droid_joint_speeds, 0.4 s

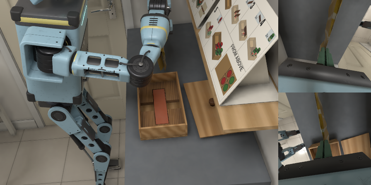R joints 87 12 -67 96 79 -100 -11, 431 23 211, 0 19 -98, 100 -1 0, 2. L joints 103 41 -86 107 89 -102 -26, 441 211 215, 0 15 -99, -100 3 0, 2. Torso joints 501. Camera 410 -1194 1038, -7 73 -68, 99 -1 -10

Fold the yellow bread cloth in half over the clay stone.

[0.16, 0.55, -0.05, 0.43, 0.35, 0.05, -0.01, 0.97, 0.04, -0.28, 0.13, -0.02, 0.23, 0.15, 0.32, 0.97, 0.000]
